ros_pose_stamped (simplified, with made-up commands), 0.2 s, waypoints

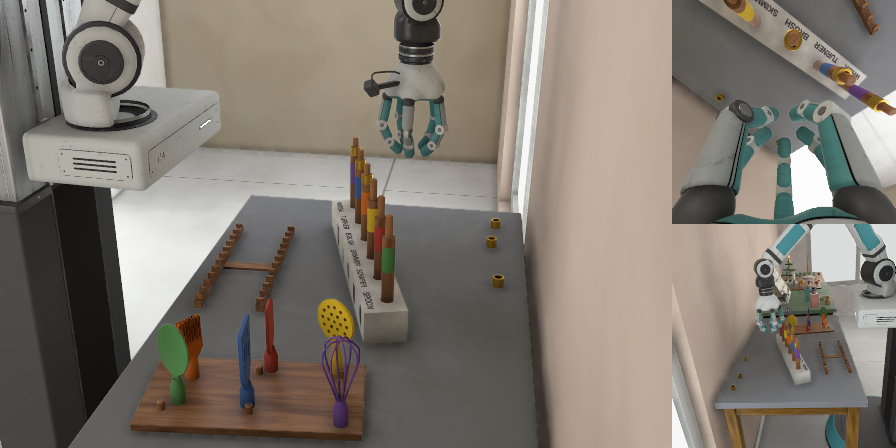R 527 199 211, 0 0 -100, 4 100 -1, 33, tips 0 -24 147, 23 -8 146, 14 20 147, -14 20 147, -24 -7 147. Base. Camera 723 -1164 669, -22 89 -41, 97 24 0
pose: {position: {x: 0.5271, y: 0.1987, z: 0.2110}, orientation: {x: -0.021, y: -1.000, z: 0.003, w: 0.001}}
gripper: {position: 0.0325}
thumb: {thumb_x: 0.0000, thumb_y: -0.0240, thumb_z: 0.1466}
index: {index_x: 0.0232, index_y: -0.0077, index_z: 0.1461}
middle: {middle_x: 0.0145, middle_y: 0.0195, middle_z: 0.1468}
ring: {ring_x: -0.0141, ring_y: 0.0200, ring_z: 0.1469}
little: {little_x: -0.0235, little_y: -0.0073, little_z: 0.1466}
base: {forward: 0.0000, left: 0.0000, turn_left: 0.000}

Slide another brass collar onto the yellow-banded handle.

pose: {position: {x: 0.5599, y: 0.2321, z: 0.1904}, orientation: {x: -0.047, y: -0.999, z: 0.000, w: 0.000}}
gripper: {position: 0.0328}
thumb: {thumb_x: 0.0000, thumb_y: -0.0241, thumb_z: 0.1466}
index: {index_x: 0.0225, index_y: -0.0071, index_z: 0.1462}
middle: {middle_x: 0.0145, middle_y: 0.0194, middle_z: 0.1468}
ring: {ring_x: -0.0140, ring_y: 0.0200, ring_z: 0.1470}
little: {little_x: -0.0237, little_y: -0.0073, little_z: 0.1465}
base: {forward: -0.0002, left: -0.0001, turn_left: 0.000}
